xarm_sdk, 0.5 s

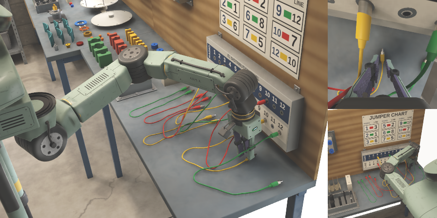R 758 -239 38, 14 2 -99, 9 -100 -1, 18. Base. Camera 177 -955 829, 34 75 -56, 88 -46 -9
arm.set_servo_cartesian([758.1, -238.7, 37.7, -179.7, -7.8, 4.9])
arm.set_gripper_position(126)
base.move(0.0, 0.0, 0.0)

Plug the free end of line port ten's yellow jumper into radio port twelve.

arm.set_servo_cartesian([757.7, -238.1, 36.2, -179.7, -7.8, 5.9])
